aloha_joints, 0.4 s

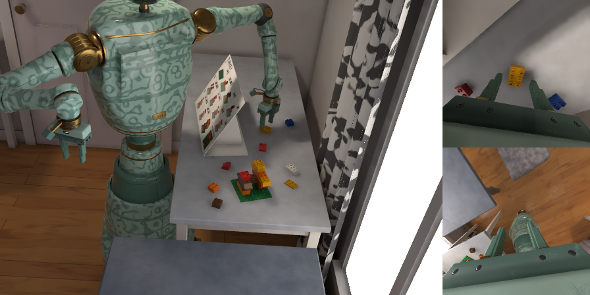R joints -9 77 22 133 133 -131 -41, 303 -399 310, 0 0 -100, -81 -59 0, 45. L joints 49 93 -105 103 82 -36 42, 198 535 43, 0 0 -100, -23 97 0, 58. Torso joints 376. Base. Camera 1481 -813 1265, -61 52 -60, 60 79 7
[0.861, 1.622, -1.826, 1.792, 1.428, -0.633, 0.728, 0.52, -0.164, 1.343, 0.391, 2.314, 2.325, -2.285, -0.710, 0.41, 0.376, 0.000, 0.000, 0.000]

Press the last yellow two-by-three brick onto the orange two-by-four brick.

[0.836, 1.566, -1.844, 1.737, 1.399, -0.583, 0.749, 0.52, -0.165, 1.342, 0.393, 2.314, 2.325, -2.286, -0.710, 0.41, 0.376, 0.000, 0.000, 0.000]
